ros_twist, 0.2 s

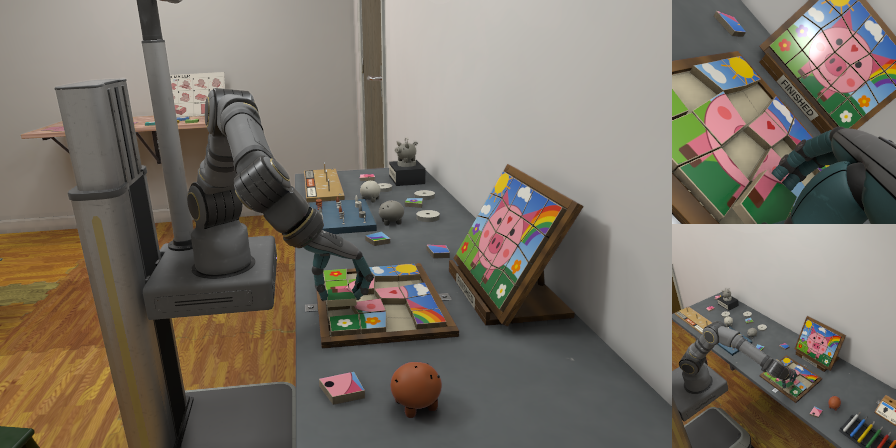R 309 -417 47, 0 1 -100, 100 4 0, 38, tips 13 13 105, 20 63 105, 6 64 105. Base. Camera 259 -1147 420, 6 94 -33, 100 -8 -5

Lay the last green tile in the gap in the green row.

twist: {linear: {x: -0.002, y: -0.005, z: -0.027}, angular: {x: 0.00, y: -0.02, z: 0.06}}
gripper: {position: 0.023}
thumb: {thumb_x: 0.000, thumb_y: 0.000, thumb_z: 0.000}
index: {index_x: 0.000, index_y: 0.000, index_z: 0.000}
middle: {middle_x: 0.000, middle_y: 0.000, middle_z: 0.000}
cmd_vel: {linear: {x: 0.000, y: 0.000}, angular: {z: 0.00}}
